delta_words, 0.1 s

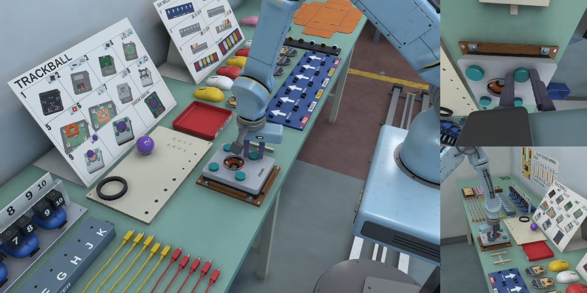R 74 622 711, 0 100 0, 98 0 -20, 24. Camera 680, 0 65 76, 100 0 0

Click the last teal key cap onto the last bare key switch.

R left 1 tipaway 0 open 15
